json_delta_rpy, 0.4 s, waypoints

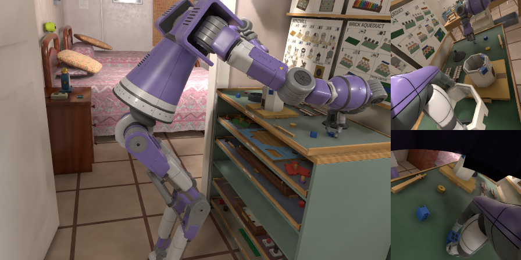R 561 -267 830, -3 7 -100, -5 100 7, 14, tips 14 25 125, 16 62 126, 6 45 62, -10 43 55. L 479 229 995, 0 0 -100, -57 82 0, 93, tips 15 7 124, 24 -102 126, 6 -100 126, -10 -43 55. Base. Camera -307 -1200 1235, 30 89 -35, 95 -30 5

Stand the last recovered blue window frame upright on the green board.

{"right": {"position": {"x": 1.3, "y": -0.2, "z": 22.0}, "rotation": {"roll": -4.2, "pitch": -5.0, "yaw": -11.1}, "grip": 0.25, "thumb": {"thumb_x": 0.9, "thumb_y": -4.3, "thumb_z": -0.5}, "index": {"index_x": -1.1, "index_y": 11.4, "index_z": -1.3}, "middle": {"middle_x": 0.0, "middle_y": -1.1, "middle_z": 9.7}, "ring": {"ring_x": 0.1, "ring_y": -2.6, "ring_z": 9.4}}, "left": {"position": {"x": 0.0, "y": -0.1, "z": 0.5}, "grip": 0.81, "thumb": {"thumb_x": 0.9, "thumb_y": -17.3, "thumb_z": 2.8}, "index": {"index_x": -0.8, "index_y": 10.6, "index_z": 2.5}, "middle": {"middle_x": -0.4, "middle_y": 7.3, "middle_z": -0.1}, "ring": {"ring_x": 0.0, "ring_y": 0.0, "ring_z": -0.1}}, "base": {"forward": -0.1, "left": 0.0, "turn_left": 0.0}}
